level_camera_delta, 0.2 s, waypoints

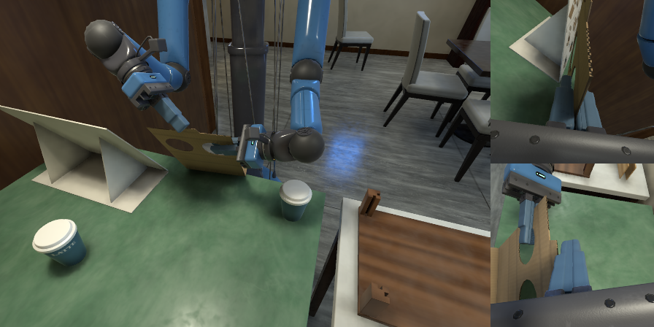R -146 269 452, 64 67 -38, -19 -34 -92, 0. L -77 359 490, -91 24 33, 19 -47 86, 6. Base. Camera 557, -1 65 76, 100 2 0

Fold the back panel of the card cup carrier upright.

R501505503500500500501 L500500500500500500494
